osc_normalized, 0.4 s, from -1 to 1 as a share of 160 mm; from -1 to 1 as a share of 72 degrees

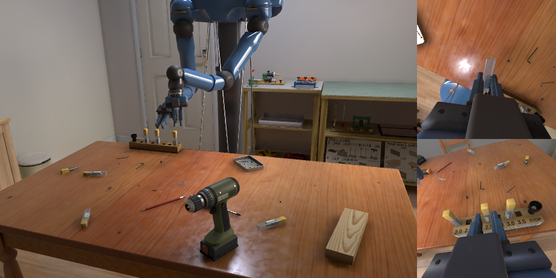R 503 -189 868, 86 -1 -51, -1 -100 1, 22. L 633 -29 925, 18 9 -98, 30 -95 -3, 16. Base. Camera 2016 617 1367, -89 -32 -32, -33 94 -3

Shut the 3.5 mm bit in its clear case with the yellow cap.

[-0.063, -0.294, 0.053, 0.014, 0.059, -0.107, 0.28, 0.023, -0.025, 0.079, 0.004, -0.006, 0.002, 1.00, 0.000, 0.000, 0.000]
